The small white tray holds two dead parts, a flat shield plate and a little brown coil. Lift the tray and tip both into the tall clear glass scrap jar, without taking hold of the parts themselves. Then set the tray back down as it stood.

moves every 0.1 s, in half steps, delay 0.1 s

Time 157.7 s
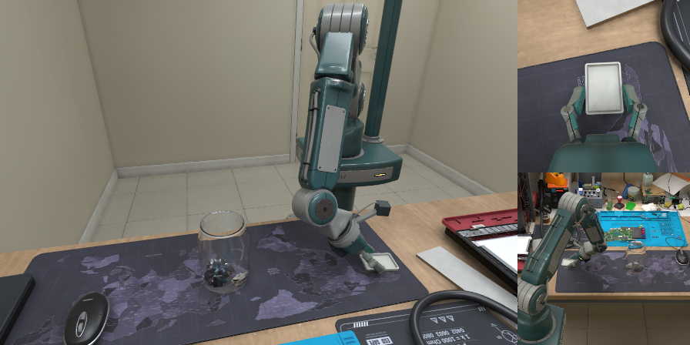C525 R561615383571570503505500400049

R499498503500500500514
hold
hold
R500496500
R500492500500500500506
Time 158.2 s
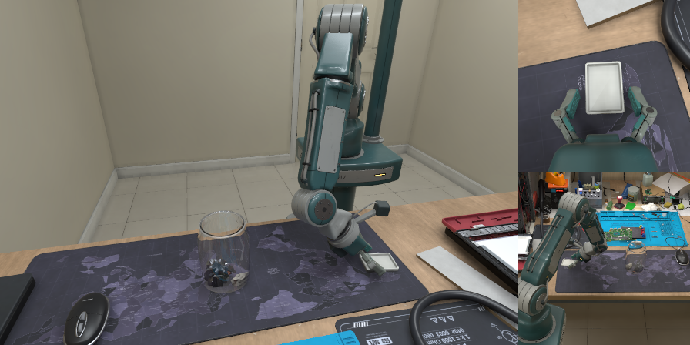C525 R561615384571570504505500400063

R501480502
R499462503
R495442503
R489428501
R483420501
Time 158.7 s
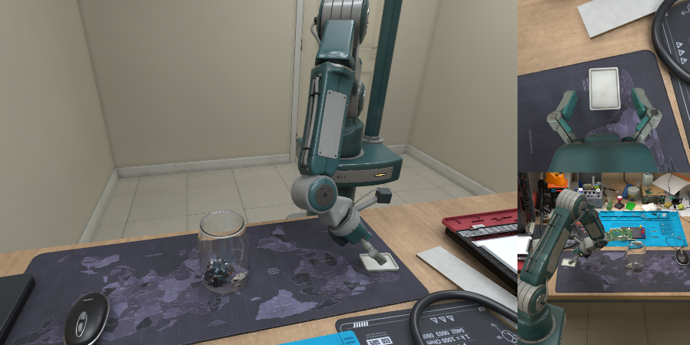C525 R561608383571570503505500400069

R478416501
R478426501
R480442500500500500500
R487468501
R496488502
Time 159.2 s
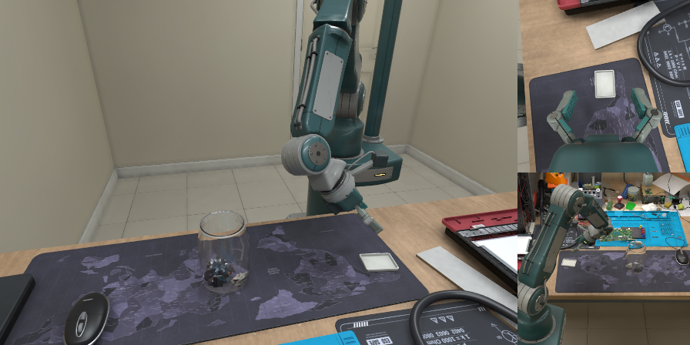C525 R555588383571571503505499400069

hold
hold
hold
hold
hold
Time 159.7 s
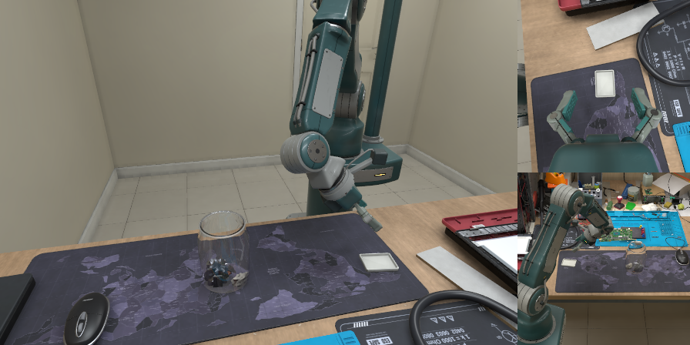C525 R555588383571570503505500400069

hold
hold
hold
hold
hold
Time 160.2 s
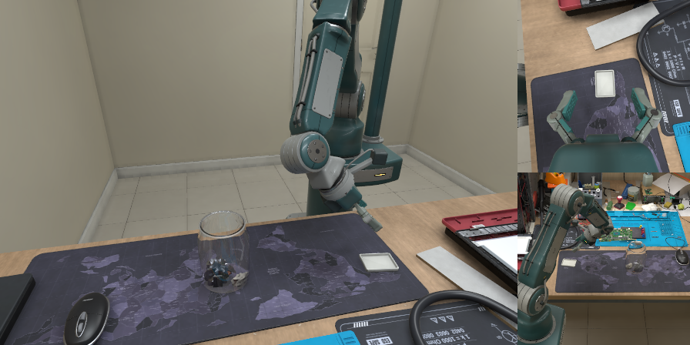C525 R555588383571570503505500400069

done
